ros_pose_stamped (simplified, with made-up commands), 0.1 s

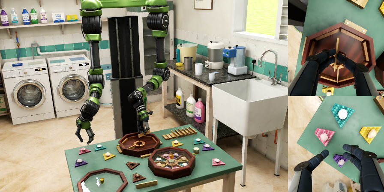R 431 -329 921, 0 0 -100, 54 84 0, 35, tips 0 -27 145, 12 25 147, -12 25 147. L 367 45 902, 0 1 -100, 87 49 0, 0, tips 0 9 145, 12 -7 147, -12 -7 147. Base. Camera 2063 -218 1747, -93 15 -33, 17 98 -4
right_pose: {position: {x: 0.4313, y: -0.3293, z: 0.9213}, orientation: {x: -0.282, y: -0.960, z: -0.001, w: 0.003}}
right_gripper: {position: 0.0353}
right_thumb: {thumb_x: 0.0000, thumb_y: -0.0270, thumb_z: 0.1454}
right_index: {index_x: 0.0115, index_y: 0.0254, index_z: 0.1465}
right_middle: {middle_x: -0.0115, middle_y: 0.0254, middle_z: 0.1465}
left_pose: {position: {x: 0.3674, y: 0.0445, z: 0.9022}, orientation: {x: -0.507, y: -0.862, z: -0.003, w: 0.002}}
left_gripper: {position: 0.0000}
left_thumb: {thumb_x: 0.0000, thumb_y: 0.0086, thumb_z: 0.1449}
left_index: {index_x: 0.0115, index_y: -0.0071, index_z: 0.1467}
left_middle: {middle_x: -0.0115, middle_y: -0.0071, middle_z: 0.1467}
base: {forward: 0.0000, left: 0.0000, turn_left: 0.000}

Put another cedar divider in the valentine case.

right_pose: {position: {x: 0.4313, y: -0.3292, z: 0.9213}, orientation: {x: -0.282, y: -0.960, z: -0.001, w: 0.003}}
right_gripper: {position: 0.0359}
right_thumb: {thumb_x: 0.0000, thumb_y: -0.0269, thumb_z: 0.1451}
right_index: {index_x: 0.0115, index_y: 0.0258, index_z: 0.1466}
right_middle: {middle_x: -0.0115, middle_y: 0.0258, middle_z: 0.1466}
left_pose: {position: {x: 0.3806, y: -0.0188, z: 0.9026}, orientation: {x: -0.675, y: -0.737, z: 0.000, w: -0.002}}
left_thumb: {thumb_x: 0.0000, thumb_y: -0.0052, thumb_z: 0.1388}
left_index: {index_x: 0.0115, index_y: 0.0048, index_z: 0.1415}
left_middle: {middle_x: -0.0115, middle_y: 0.0049, middle_z: 0.1416}
